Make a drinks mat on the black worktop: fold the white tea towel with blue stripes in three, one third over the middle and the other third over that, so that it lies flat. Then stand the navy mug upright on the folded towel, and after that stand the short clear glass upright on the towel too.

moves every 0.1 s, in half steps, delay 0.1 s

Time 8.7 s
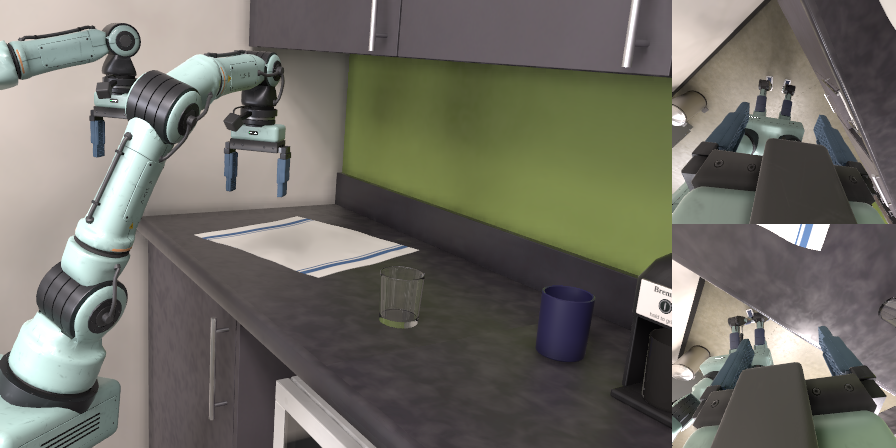C514 R466570587500600500597500475094e437525519 L394561608500600500597500475094e337529568

hold
R500494500 L500494500
R501480503e502482501 L500480500e498480504
R501460503e502462501 L501460503e497460505
R500440504e502442501 L501440503e495440509
R502428505e502434501 L501428507e497430510
R500428504500500500500e500430500 L502428505500500500500e493426510
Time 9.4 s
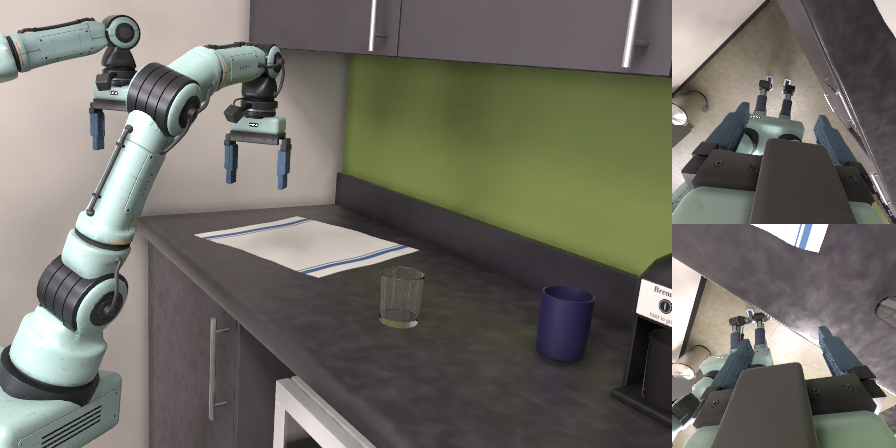C514 R466564587500600501597500475094e438519519 L394555609500600500597500475094e337522569

R502432501e500430500 L501432503e490422510
R500440500e499428497 L502440501e483420511
R500448500e498430495 L500448500e477420513
R499464497e498434492 L498464499e473424513
R499482497 L498482495
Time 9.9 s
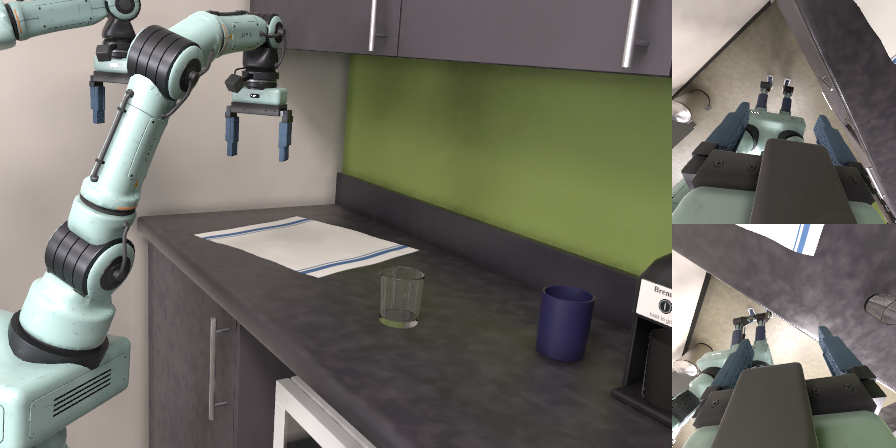C514 R466551588500600501597500475094e438505519 L395542609500600501597500475094e334507571

R500496496
hold
hold
hold
hold
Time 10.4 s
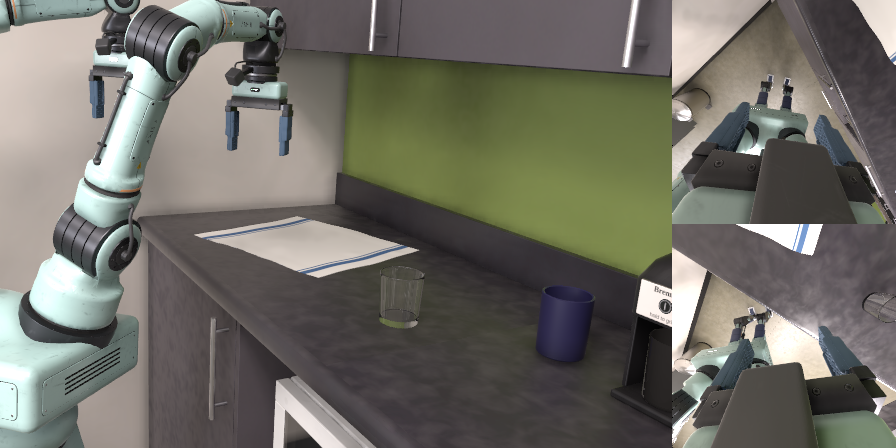C514 R466550586500600501597500475094e437502518 L394541608500600500597500475094e332503571

hold
R514508512504504497500 L521518516504504497497
R530518521508508493496 L543536525509508496492
R553534537515514490500 L569562540515512492500
R572544552518518487497 L590576553518514492495
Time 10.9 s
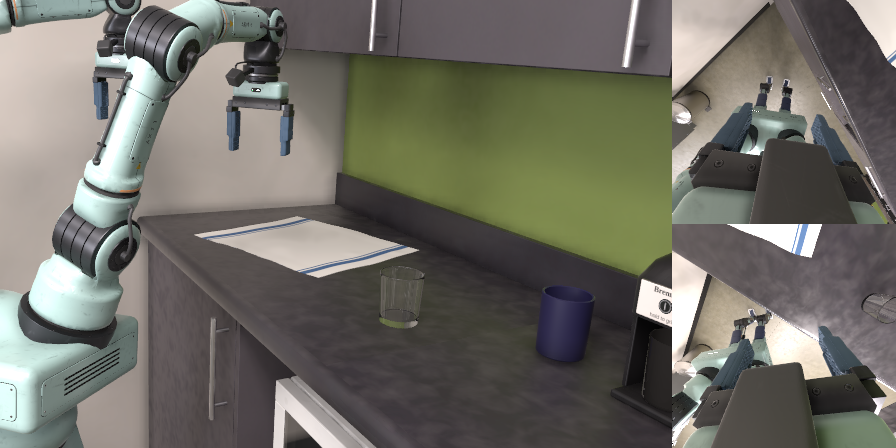C514 R468552589502600503596499473090e438503519 L398544610502600503596499473086e335504573

R581552560522522485500 L600586558520516488500
R587554563525524484500 L606588561522518489496
R587552563526524482500 L606590561523518487500
R587552563527524483495 L606590561523520487495
R588552564526524482500 L606590561524520486500
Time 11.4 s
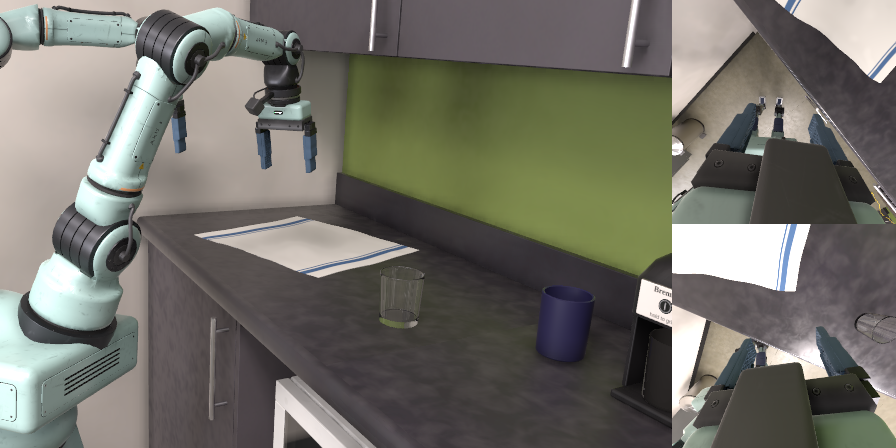C514 R485563601515597517590494457082e441504525 L419562622510598517592497461072e347509578

R588552564526526482497 L607590562524518485495
R589552562526526482500 L607590562524518485500
R589552562527526483500 L607590562523518487495
R589552562527524483500 L606590561523518487500
R589552562527524483495 L606588561523518487496
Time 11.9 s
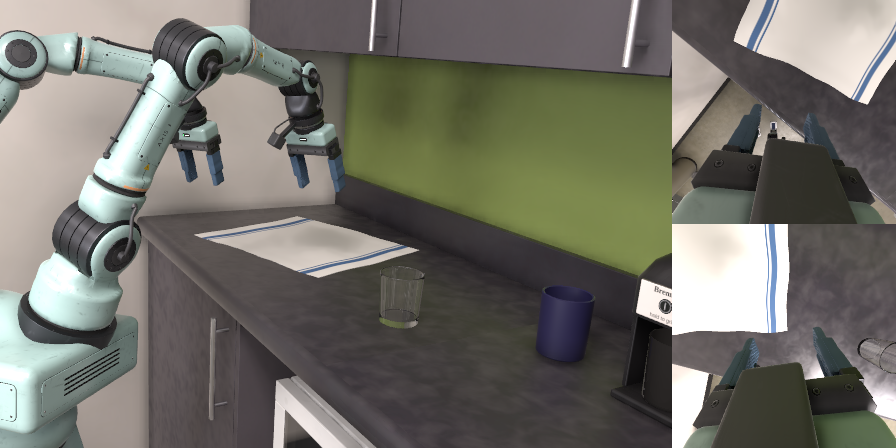C514 R502573613529591530581493442079e446507533 L440580634521593529586496449062e360518584

R589550562526524482500 L606588561523518487500
R588550561526524482497 L607588562525518488495
R588550561526524482500 L608588561525520486500
R588550561526524482500 L606588560523518487497
R586548560526524482500 L594588553520516488500
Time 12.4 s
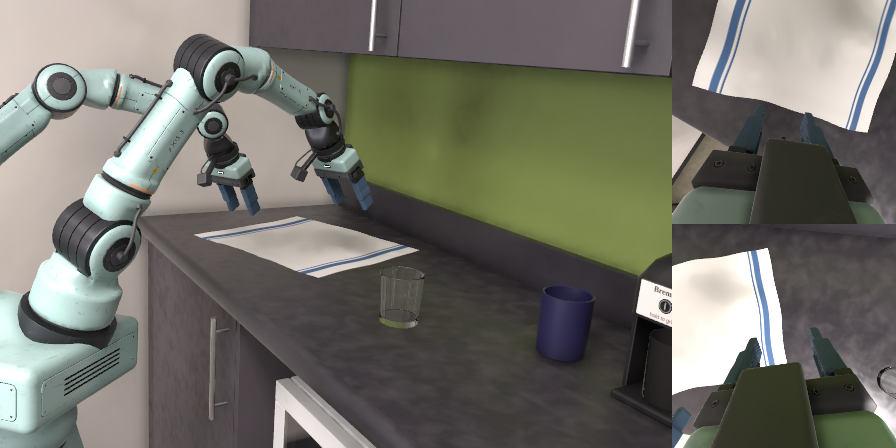C514 R520583625545581538569496428071e452513544 L460597646532586539579498438050e376533589

R579544556523522483497 L578586544516514491500
R566536547519518485500 L552580530513510493500
R550526534515512490500 L527568517
R530516521510508494500 L510546507
hold
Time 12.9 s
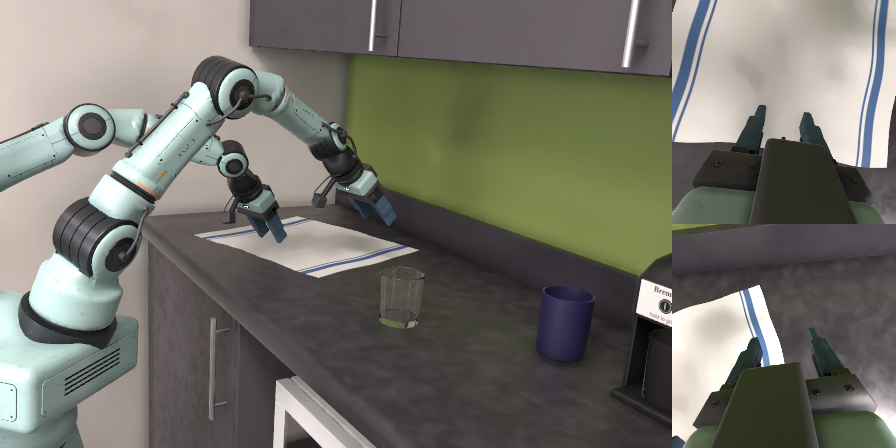C514 R532590633556572542561499420068e456520555 L470612652539581543575500433050e384547591

hold
L500502500
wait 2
L500502500
L500506500
L502510501
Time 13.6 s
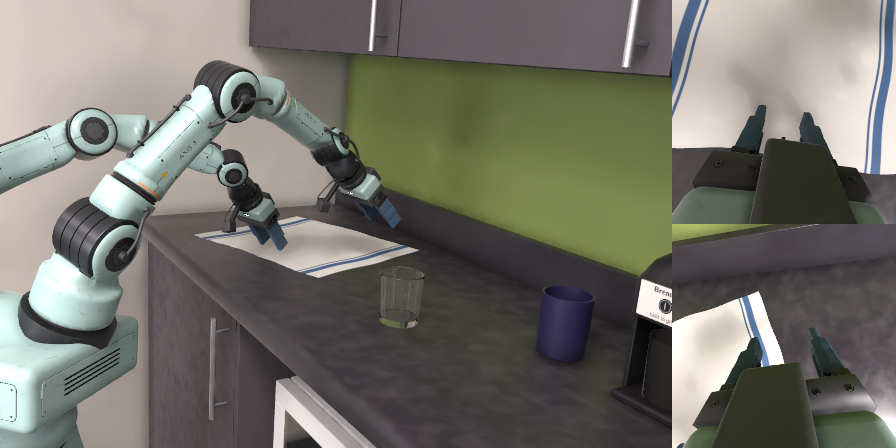C514 R533590634556571542560500420068e456521556 L470614652539581544575500433050e384548591

L500514500
L500514500
L500514500
L500514500
L500516500
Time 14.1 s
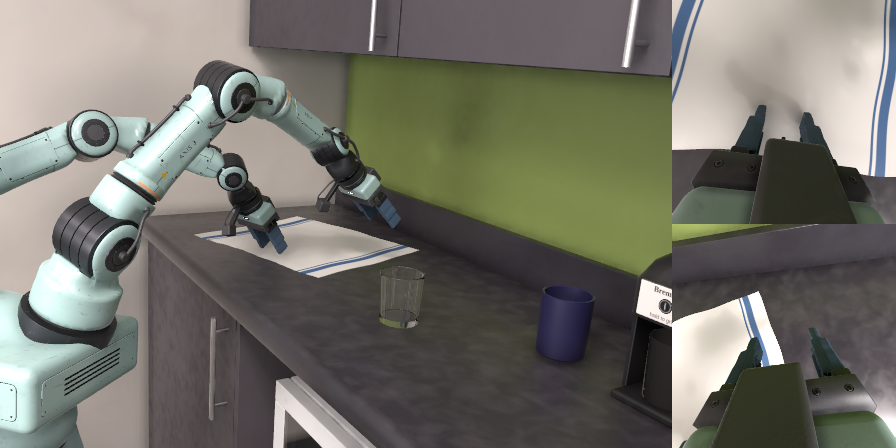C514 R533590634556571542560500420068e456521556 L471616652539581544575500433050e384548591

L500500500
hold
hold
hold
hold
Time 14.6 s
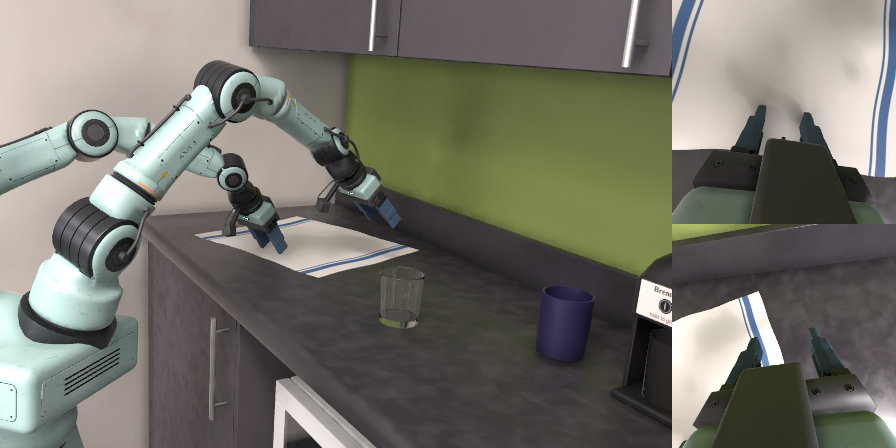C514 R533590634556571542560500420068e456521556 L471615652539581544575500433050e384548591

hold
L483502493500508500500
L465504486501518498500
L444506477501528498500
L431504472500534500500
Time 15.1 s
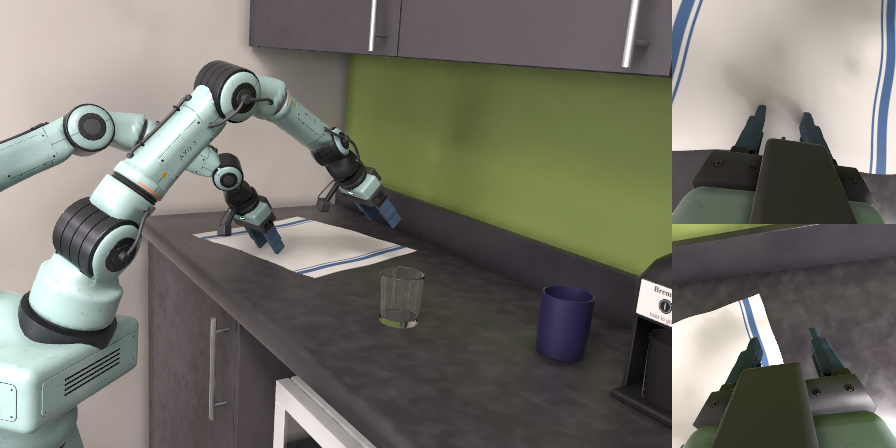C514 R533590634556571542560500420068e456521556 L466616650543580541568500427050e380543593

L426504469500538500500
L424504468499540502500
L434504471499536502500
L444504477499530502500
L464504483499520502500
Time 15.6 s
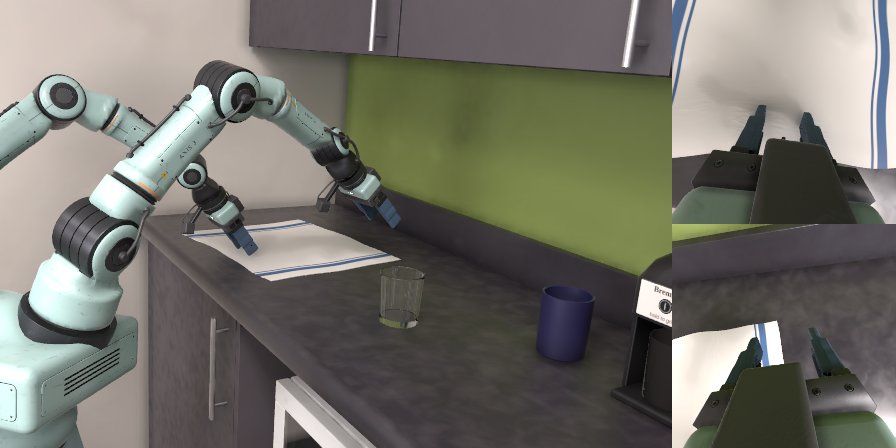C514 R533590634556571542560500420068e456521555 L454615645551580530551500414050e364533598

hold
hold
hold
hold
R499506502 L499478502
R499512506 L501454498500500500503
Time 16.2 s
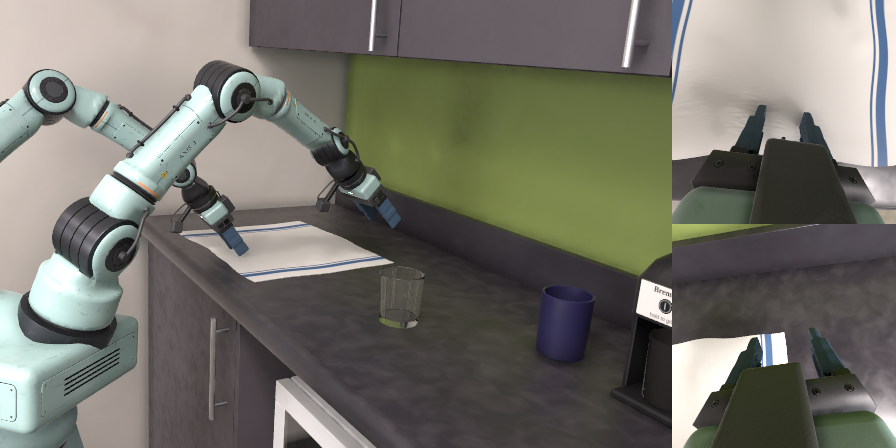C514 R533590634556571542560500420068e455521556 L451616643552581528547500412050e361532599

R498520508500498500500 L511430479501498498500
R498526512 L526426452502496496504
R498532512502496501500 L543442421505494496500
R497538514 L554464400506494494504
R496540516502496501500 L562478386507492490500
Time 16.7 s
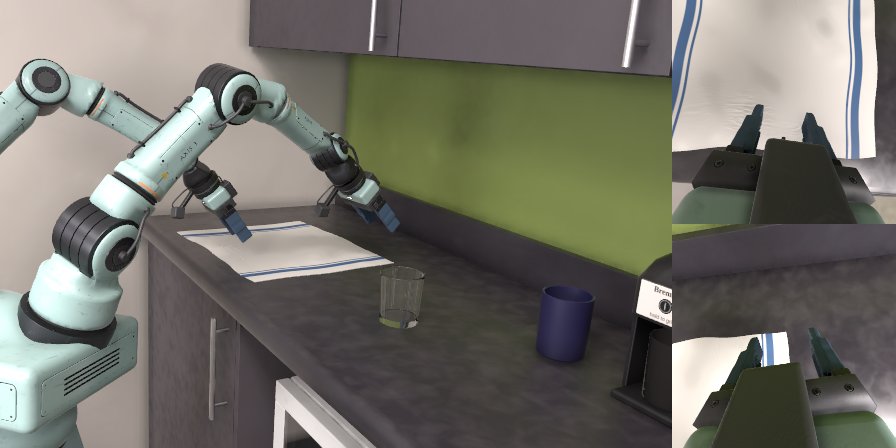C514 R532596636556571543561500421068e456523558 L456604634553579530549501413061e363524591

R496542516502496501500 L563486379507492490504
R495540518502496501500 L563486379507492490500
R497536514502496501500 L563488379507492490503
R498530512 L560492385507492492500
R497526510 L555500393506492492500
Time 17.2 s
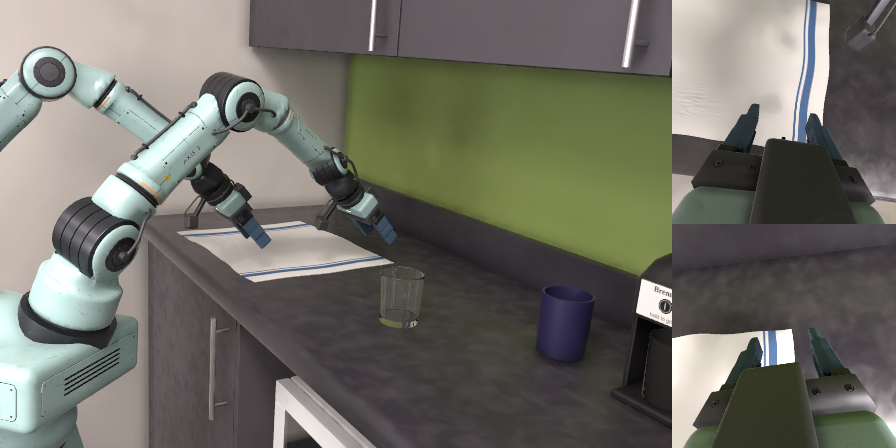C514 R532602639554571545563501422068e457526562 L467601613556575536553501415068e375519567

R498520508502498501500 L539518423
R498514508 L522530455
R500510504 L509530484
hold
hold
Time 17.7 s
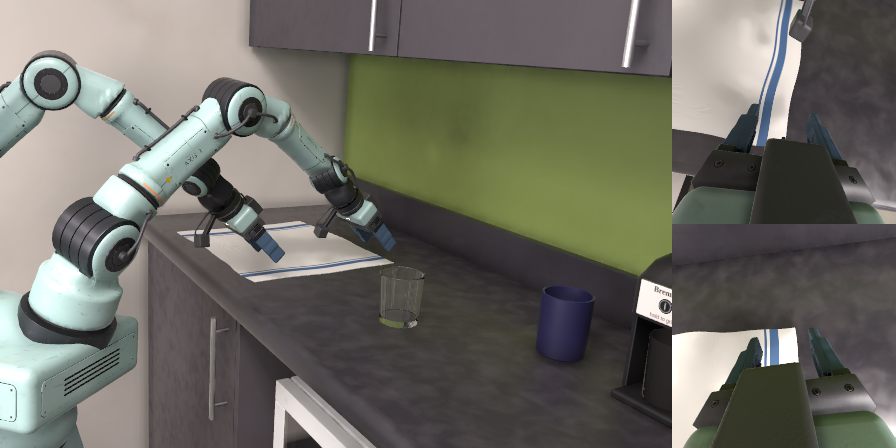C514 R531606640553571546564502423068e458528563 L473605601557572540556502417068e382521555

hold
hold
R500522500500500500487 L497524501500500500487
R500544500500500500486 L496544503500500500486
R500556500 L496558503
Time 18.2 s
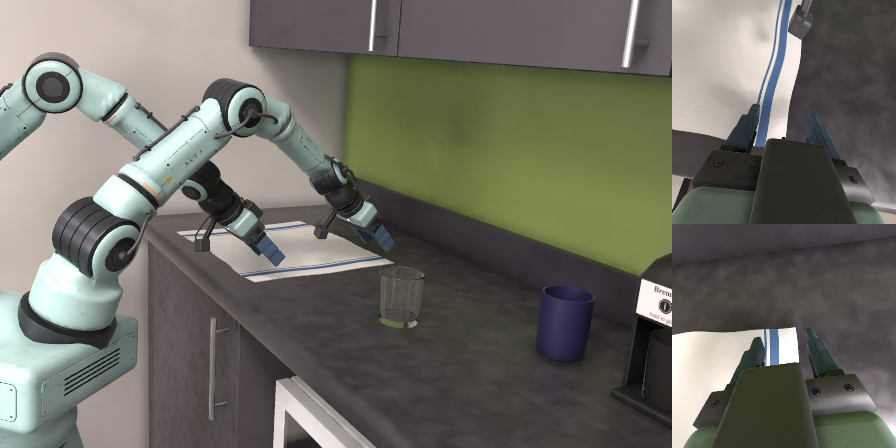C514 R531609640553571546564502423054e458529564 L473609601557572540556502417054e384522553

R502552501 L497552501
R503538499 L497538501
R500528500 L498526499
L500516500
R497508501500500500486 L499508502501500498487
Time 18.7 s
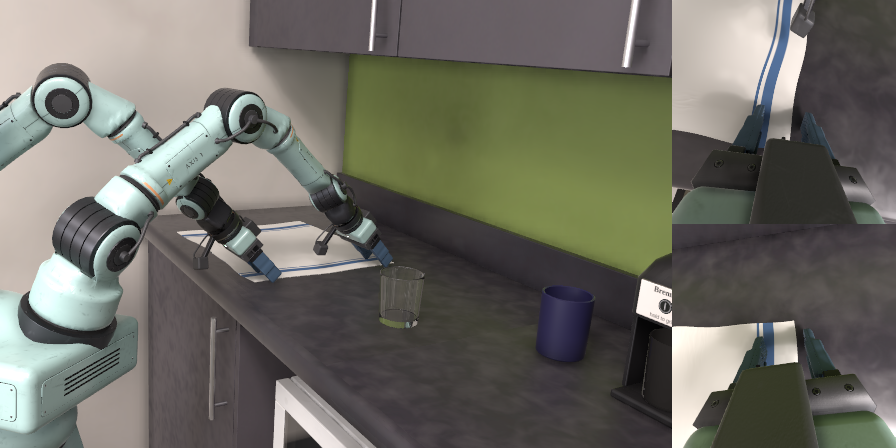C514 R532615640554570546564502423054e457532568 L473615601557572540555502417054e388526550

R495510504 L496508507
R490510510497500501473 L493508512500500500475
R489510512497500501500 L490508515
R487510516497500501490 L489508517499500502490
R486510517497500501490 L487508520499498502490
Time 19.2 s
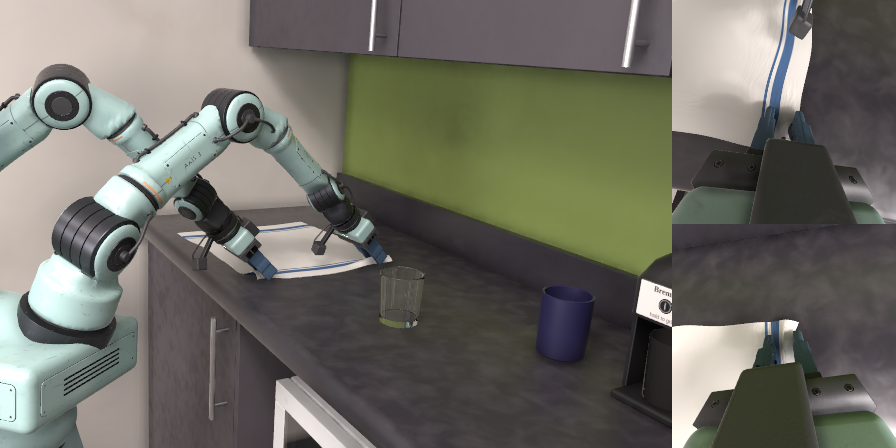C514 R530615642554570547564502423017e456532570 L472615603558571540555502417017e388526549

R486510517497500501492 L487508520499498502491
R486510517499500502492 L486508522499498502492
R486510517499500502495 L486508522499500502495
R488506514 L489504517
R494502508 L492500511
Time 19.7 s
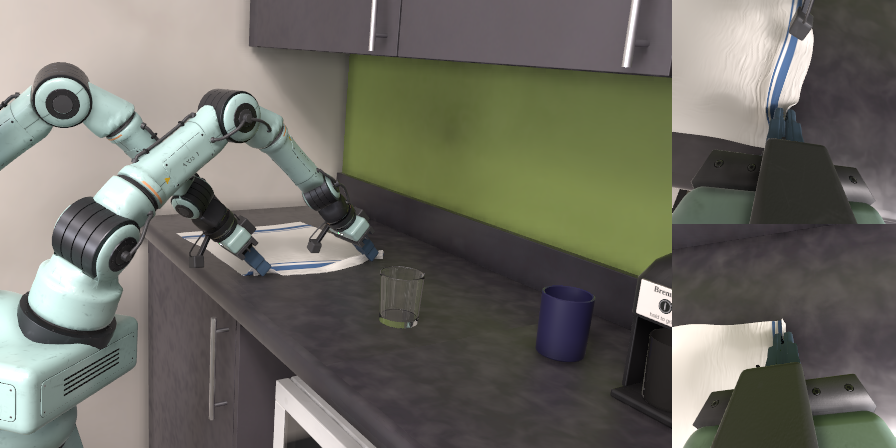C514 R527615645554570547564502423003e454532572 L469615606558571540555502417003e387526551

R498498504 L494498506
R499496502 L498496504
L500496500
L500496500
hold
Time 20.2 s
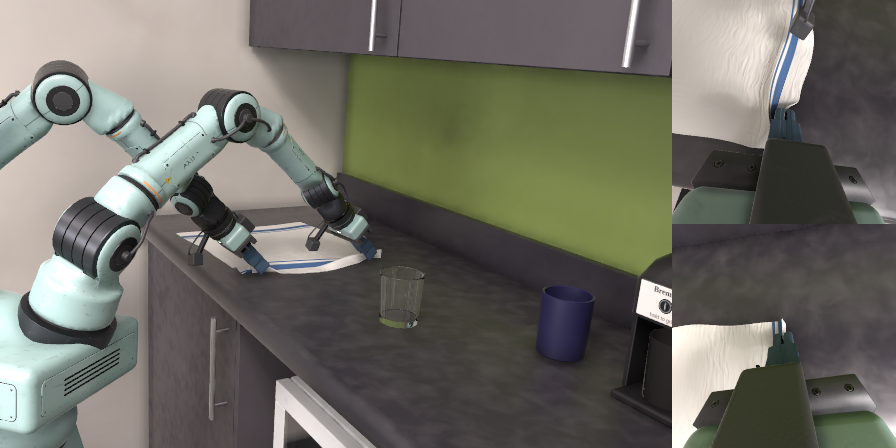C514 R527615645553571546564502423003e454532571 L469615607557572540555502417003e387525553

hold
hold
R491482504 L499482511
R479462509 L499462522
R463440519500496500500 L499440540
R452430526498494499500 L496430550
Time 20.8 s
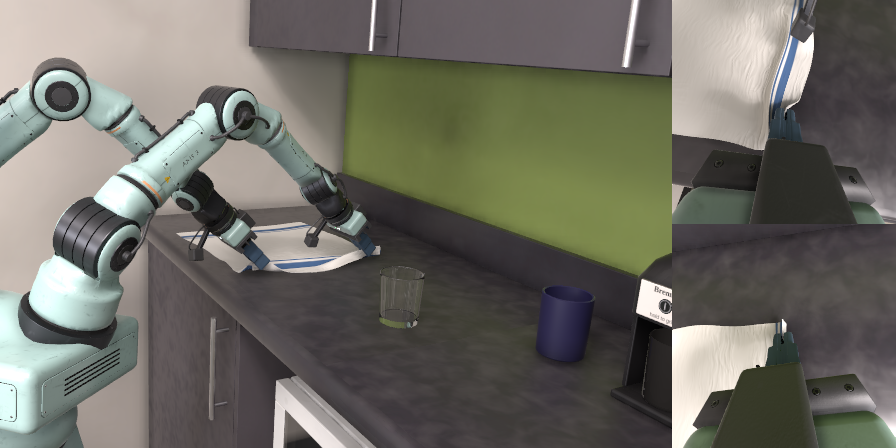C514 R525610646553571546564502423003e453530570 L469610610557572540556502417003e383523557

R445430539498490499500 L486428565498500499500e434474598
R442434553498486499500 L475430573e429478598
R441444568498484499500 L458442582
R439458583498482499500 L446454587498500499500
R440480590498482499500 L438478589
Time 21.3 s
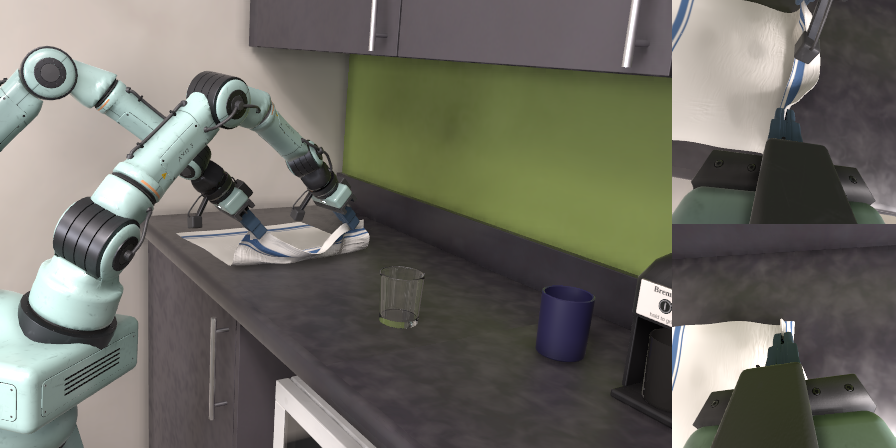C514 R514598657550571550570501429003e450526569 L464598623557572540556502417003e370518575

R439500592500482500500 L438500589498500499500
R441522589500480500500 L440524586498500499500
R444538583500482500500 L445540582
R450550575500484500500 L451550574
R456554565501488498500 L457554563
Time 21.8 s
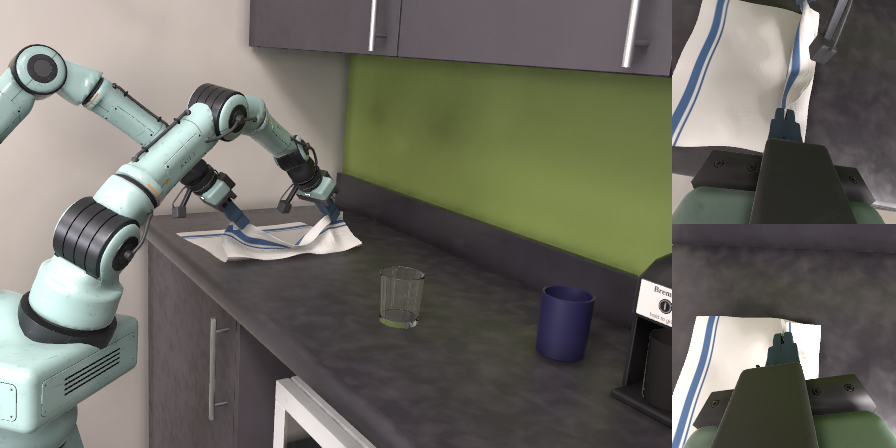C514 R502603675543571555579500438003e448534577 L451602641558572539556500417003e362520587

R464550554 L464550551
R475542543 L470540538
R486528526500498500500 L481526524
L489514512
hold
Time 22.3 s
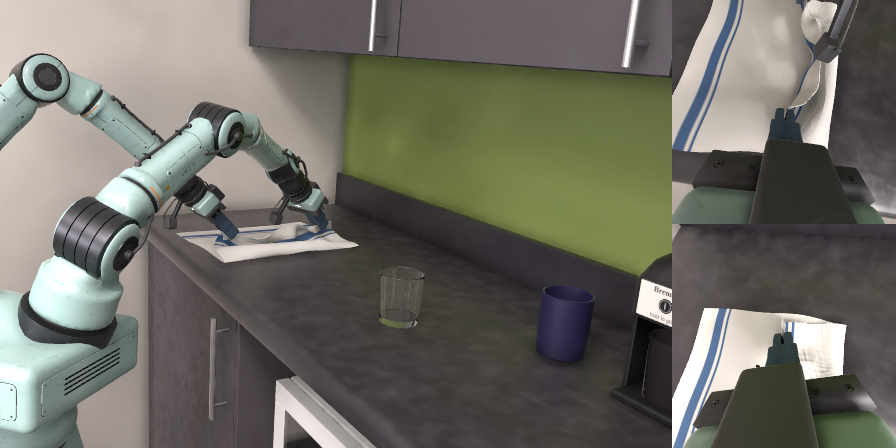C514 R498609682542571557580500441003e446541584 L447609647558572539556500417003e361524592

R500500500
hold
hold
R506502510 L490502497
R513504518 L478504495498500499500
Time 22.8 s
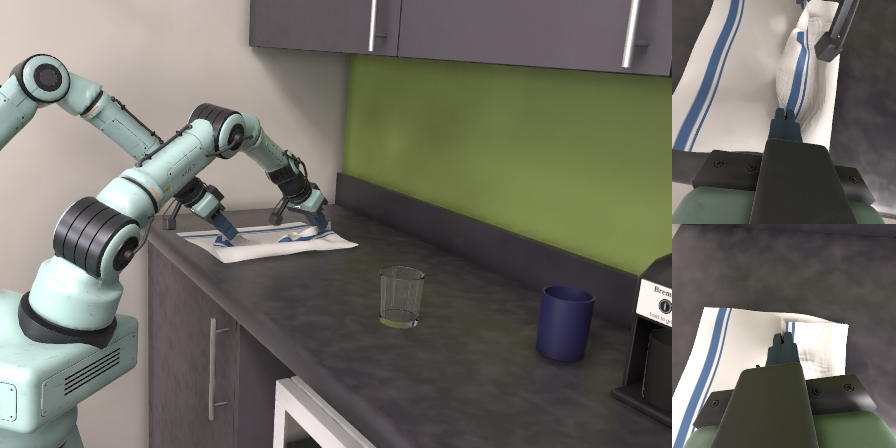C514 R498609682542571557580500441003e447541584 L446609647558572539556500417003e361524592

R516506525 L472504494
R514506524500500500514 L471504496500500500513
R507504520 L480504499500500500500
R503504515500500500530 L485504503500500500518
R494502520 L486502513
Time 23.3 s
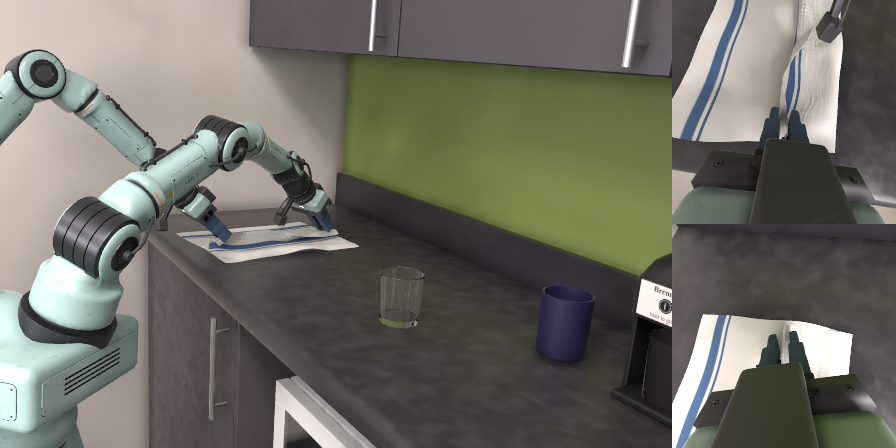C514 R500610686542571557580500441033e448548586 L442610647558572539556500417032e359522591

R486500522500500500508 L481500522500500500508
R482488529 L480488528
R479472530 L480474528
R484450521 L488450523
R487434511 L494436515
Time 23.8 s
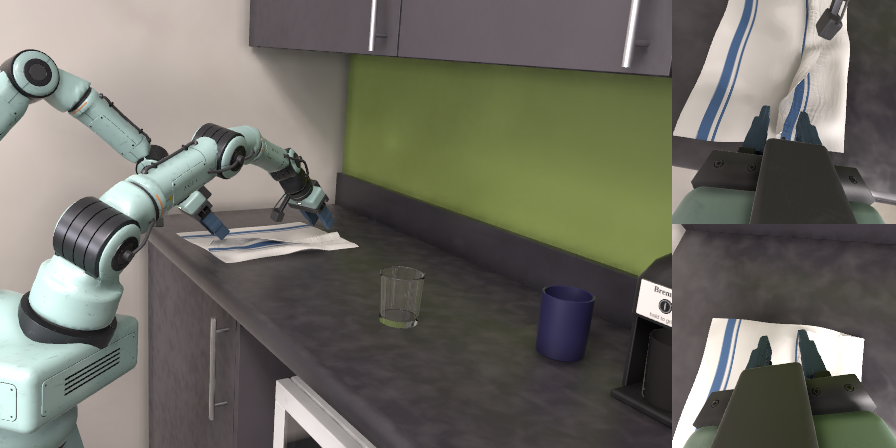C514 R497606691542571557580500441041e446552589 L438606652558572539556500417040e353522595

R494444503 L499442506
hold
R501486498
hold
hold
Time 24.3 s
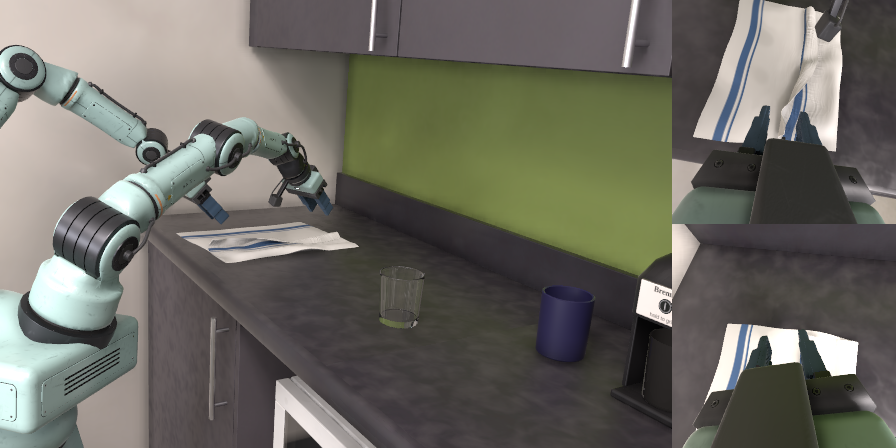C514 R496600691542571557580500441041e446550588 L438600652558572539556500417040e348521596

R500500500
R497500496500500500508 L500504500500500500510
R484502475497502501500 L500524496
R466502450497506501516 L500546491500500500508
R449502422496510503500e469392452 L499564488
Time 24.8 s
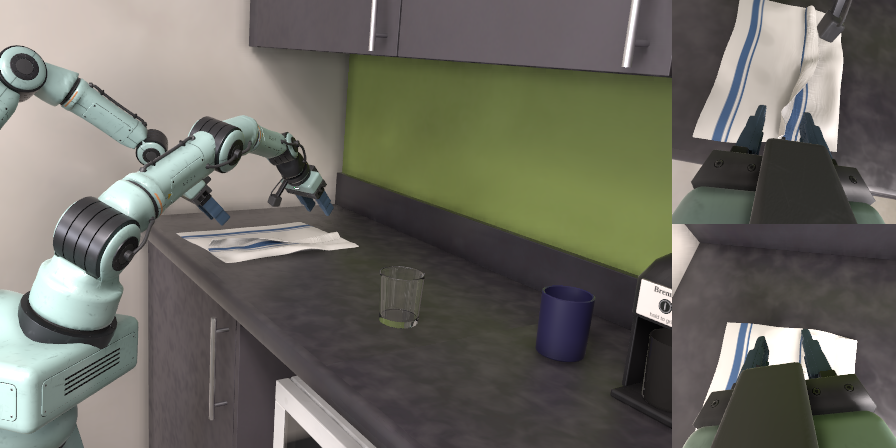C514 R495600689542572556580500440058e445545587 L438602652558572539556500417056e349522596

R438504403495514504508e459388446 L497566489
R435510397495514504500 L492556498
R431518400494514503500 L485542510
R432530411495510504500 L478524524
R433540426 L472514535
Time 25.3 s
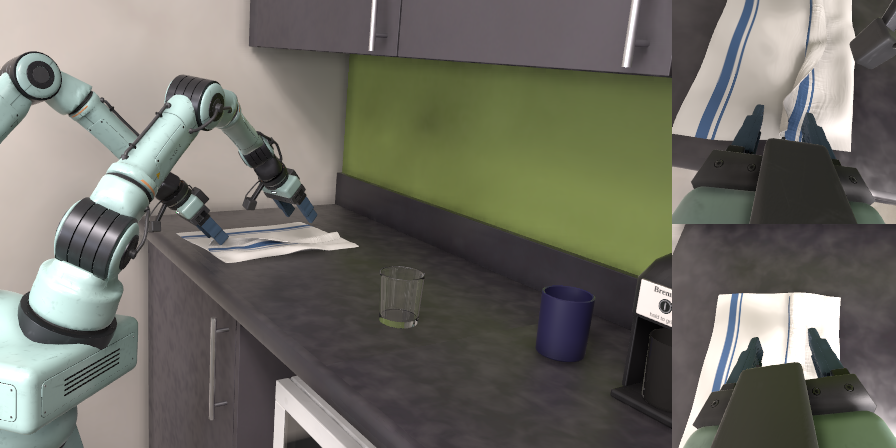C514 R482602671545574550575500433066e435525577 L437613652558572539556500417056e355524595

R447548447 L471506541
R460552465 L469502545
R475552484 L467490544
R484548500 L467476541
R487534516 L457454534
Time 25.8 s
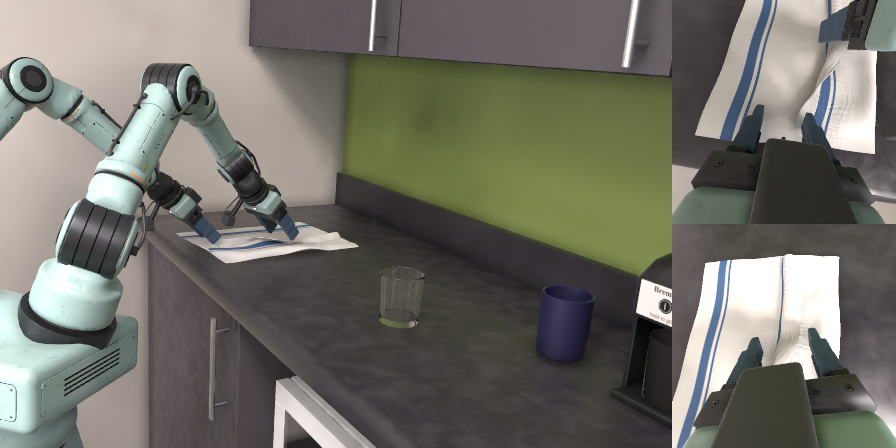C514 R474612664545575549574500433066e426523578 L430612661558572539556500417056e346527602

R488520530 L447438526
R489508537 L443436517
R489502542 L447444510
R488496543 L464464503
R490496544 L481480501
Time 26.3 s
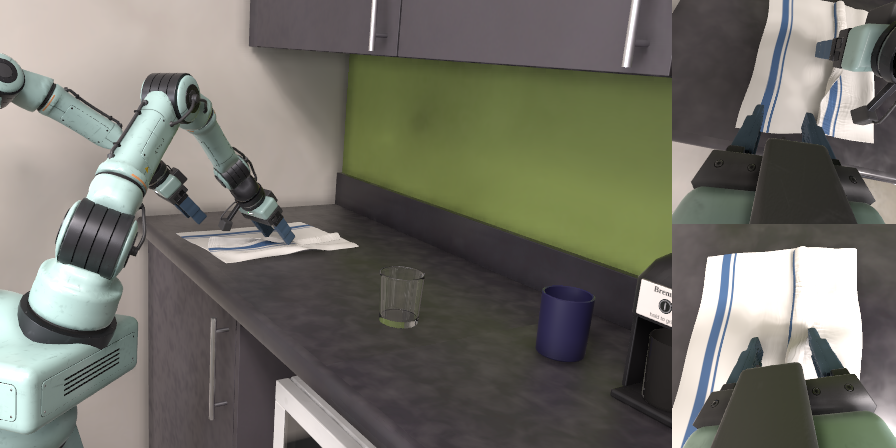C514 R472614670545575549574500432066e426528583 L421601664558572539556500417056e332525604

R490494544
R492494544
R491496543
R492498544
R491502543
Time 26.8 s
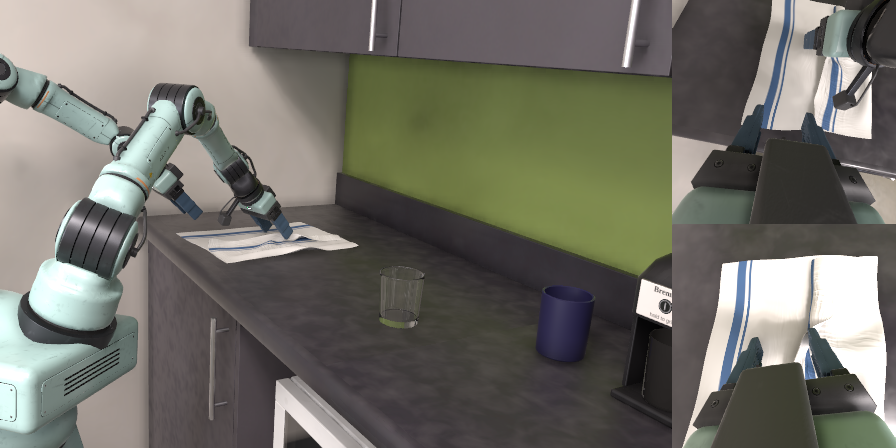C514 R470613679545575549574500433066e428533586 L420601664558572539556500417056e331525603

R493504539
R494504528
hold
hold
hold
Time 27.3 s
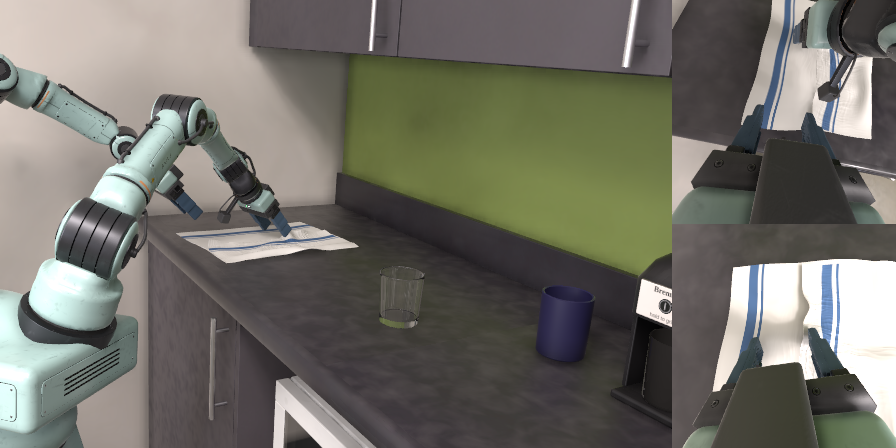C514 R469613684545575549574500433066e428538589 L420601664558572539556500417056e331525603

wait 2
R503478499 L523504487499500502500
R511458497500502500495 L547506471497500505497e540500497
R541452483496508503500 L579510450494500508500
R576462468495516504494 L600512436493498510500
R605478457494522508500 L614514427493498510500
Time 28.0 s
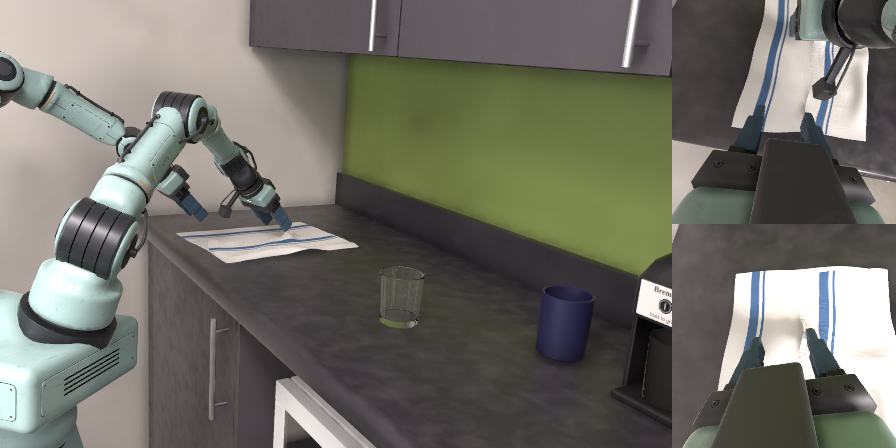C514 R472608683545575548572500431057e431536587 L428602659556574537556500417053e339525603

R618488450493524510495 L619514426494498511500
R624492446493524510500 L620514424494498511500
R620498446491524509500 L615516426494498511497
R596518456494520506500 L595530438495498509500
R566540470495514504500 L570544454496498507500
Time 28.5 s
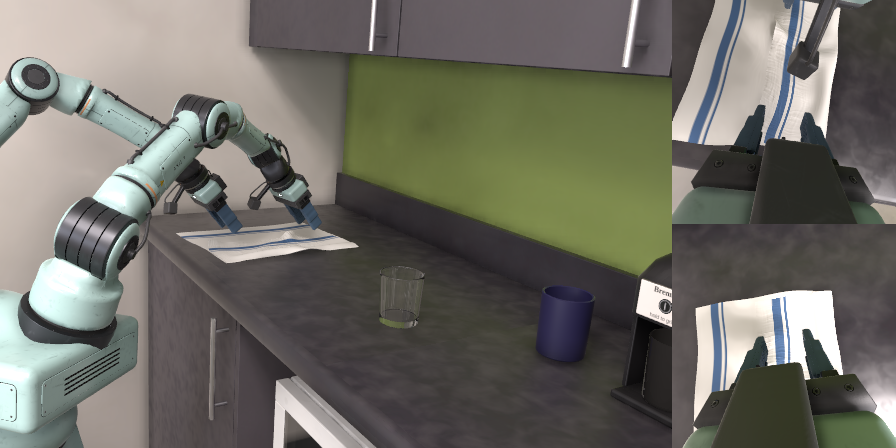C514 R496606672548580535560500420052e442539584 L452605644550580534557500418050e359529598

R535550485 L541554474
R514546494 L520552488
R504538500 L507542495
R500532500 L501534498
L500522500
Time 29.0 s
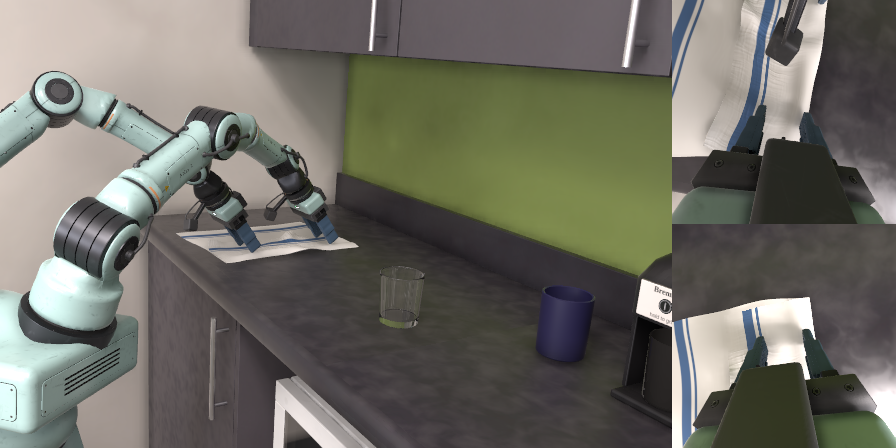C514 R501614671548581533557500418052e444543586 L457614640548581534558500418050e366533597

hold
R501504498500500500497
R501506498500500500496 L500504500
R500506500500500500508
hold
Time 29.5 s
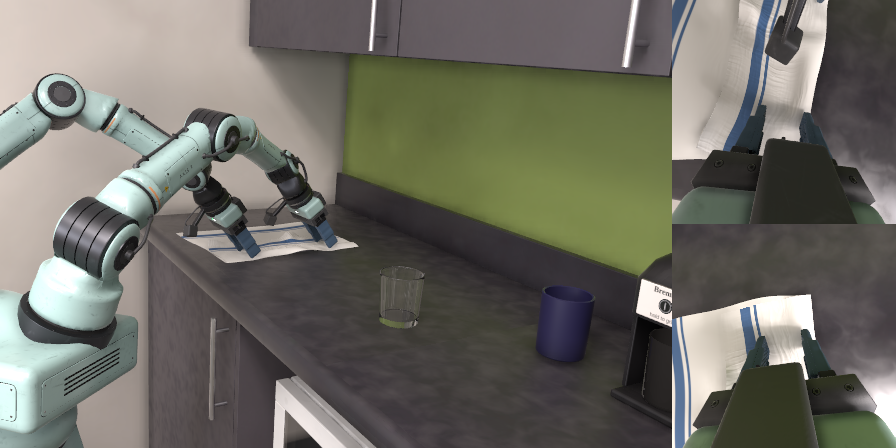C514 R501615670548581534557500418049e444543586 L458615640548581534557500418050e367534597

hold
hold
R509506480 L509504480
R518504458 L518504458
R530504432 L530504432
R537504415e524450451 L537504418e532486458
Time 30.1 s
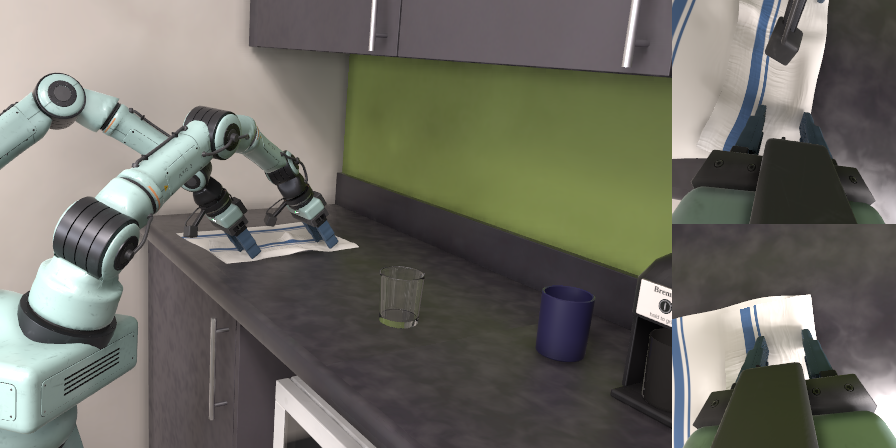C514 R503615666548581534557500418050e445540583 L459615636548581534557500418050e369532594

R540504408 L539504410e534486454
R540504408 L539504410e535488453
R535504419 L534502420e534490454
R529504434 L528504436
R519504456 L518502458
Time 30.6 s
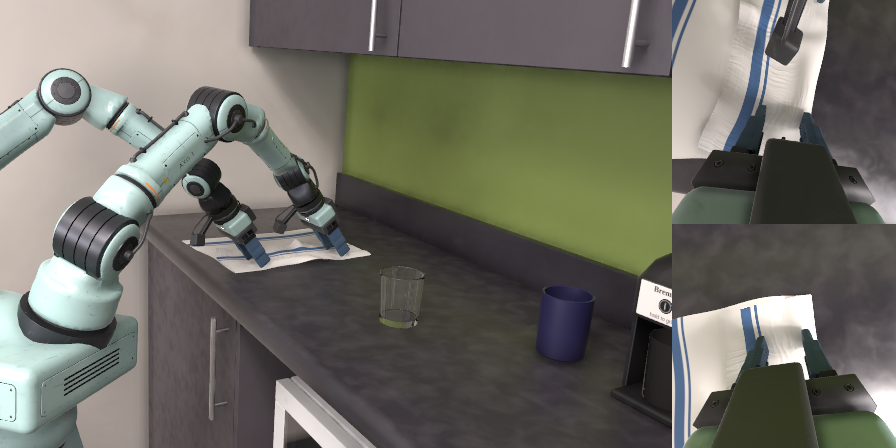C514 R510615650548581534557500418050e449531574 L466615620548581534557500418050e375530585

L511502476
hold
hold
hold
R501476498 L501474498
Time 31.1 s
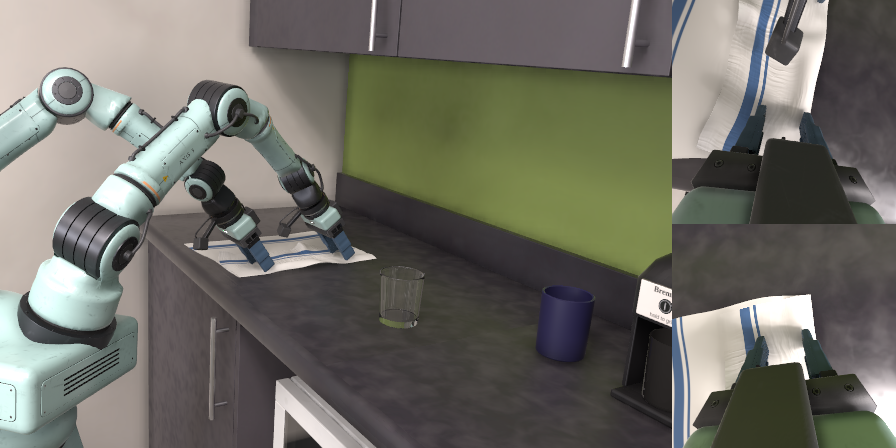C514 R511615647548581534557500418050e449529573 L467615617548581534557500418050e376529584

R498450504498500499503 L498448504500500500503
R488430530501496498500 L478428524498500499500
R471428562502492496504 L454430548498500499504
R456448594504488493500 L425450576497500501500
R445468618505484491504 L412470591497502501504
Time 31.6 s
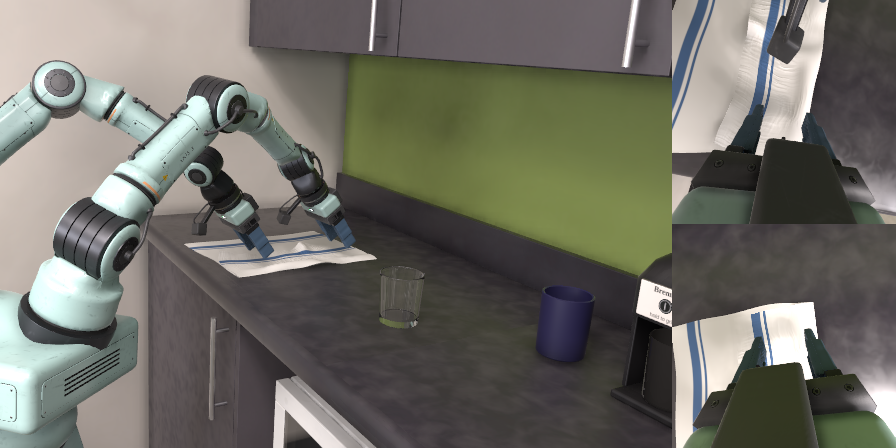C514 R509606652548580535559500419057e448528572 L464606621548581534557500418057e368525587

R439482631507484490500 L402484602496502503500
R437488634507482490504 L398490604496500503504
R434490635508482489500 L398490604
R435490633508482489504 L398490604497500501503
R441494627508482489500 L403494600497500501500
